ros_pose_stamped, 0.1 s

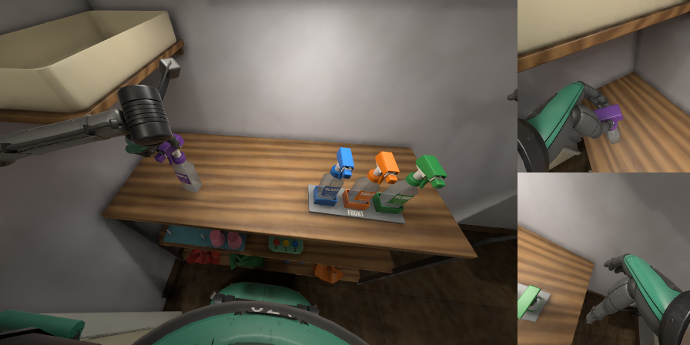R 489 -498 351, 0 0 -100, 99 -17 0, 96, tips 15 -12 123, 21 106 124, 4 106 125, -13 107 122, -28 104 102. L 436 280 245, 45 -4 -89, -16 -99 -3, 21, tips 14 -26 124, 25 -61 126, 7 -63 125, -10 -43 56, -22 -42 51. Base. Camera 127 9 545, 62 8 -78, 11 -99 -1
right_pose: {position: {x: 0.4893, y: -0.4981, z: 0.3509}, orientation: {x: -0.766, y: -0.643, z: 0.000, w: 0.001}}
right_gripper: {position: 0.0960}
right_thumb: {thumb_x: 0.0150, thumb_y: -0.0120, thumb_z: 0.1231}
right_index: {index_x: 0.0211, index_y: 0.1056, index_z: 0.1242}
right_middle: {middle_x: 0.0040, middle_y: 0.1063, middle_z: 0.1253}
right_ring: {ring_x: -0.0125, ring_y: 0.1067, ring_z: 0.1216}
right_little: {little_x: -0.0281, little_y: 0.1044, little_z: 0.1022}
left_pose: {position: {x: 0.4358, y: 0.2800, z: 0.2448}, orientation: {x: 0.969, y: -0.080, z: 0.235, w: 0.001}}
left_gripper: {position: 0.0205}
left_thumb: {thumb_x: 0.0145, thumb_y: -0.0265, thumb_z: 0.1242}
left_index: {index_x: 0.0247, index_y: -0.0611, index_z: 0.1261}
left_middle: {middle_x: 0.0067, middle_y: -0.0629, middle_z: 0.1251}
left_ring: {ring_x: -0.0098, ring_y: -0.0434, ring_z: 0.0555}
left_little: {little_x: -0.0220, little_y: -0.0420, little_z: 0.0506}
base: {forward: 0.0000, left: 0.0000, turn_left: 0.000}

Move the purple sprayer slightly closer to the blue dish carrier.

right_pose: {position: {x: 0.4895, y: -0.4981, z: 0.3511}, orientation: {x: -0.766, y: -0.643, z: 0.001, w: 0.001}}
right_thumb: {thumb_x: 0.0149, thumb_y: -0.0120, thumb_z: 0.1231}
left_pose: {position: {x: 0.4284, y: 0.2867, z: 0.2333}, orientation: {x: 0.975, y: -0.052, z: 0.218, w: 0.007}}
left_gripper: {position: 0.0056}
left_thumb: {thumb_x: 0.0194, thumb_y: -0.0505, thumb_z: 0.1162}
left_index: {index_x: 0.0215, index_y: -0.0468, index_z: 0.1209}
left_middle: {middle_x: 0.0055, middle_y: -0.0531, middle_z: 0.1205}
left_ring: {ring_x: -0.0099, ring_y: -0.0428, ring_z: 0.0558}
left_little: {little_x: -0.0213, little_y: -0.0412, little_z: 0.0510}
base: {forward: 0.0000, left: 0.0002, turn_left: 0.000}
